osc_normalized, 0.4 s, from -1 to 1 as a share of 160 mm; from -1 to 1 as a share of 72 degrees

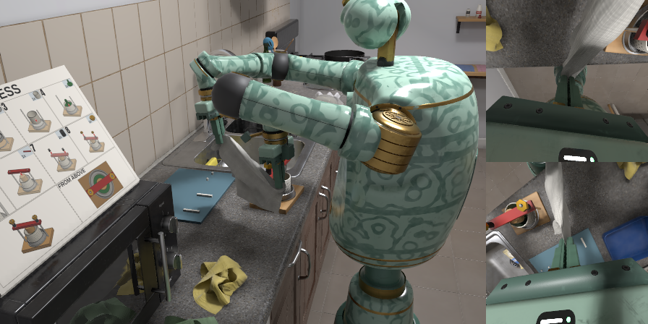R 474 -114 255, -16 6 -98, 39 92 0, 2. L 288 -27 166, -8 4 -100, -37 -93 -1, 2. Base. Camera 128 1126 726, 20 -90 -39, -98 -21 -4

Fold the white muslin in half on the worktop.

[0.047, -0.023, 0.025, 0.000, 0.000, 0.000, 0.91, 0.000, 0.000, 0.000, 0.000, 0.000, 0.000, 1.00, 0.000, 0.000, 0.000]
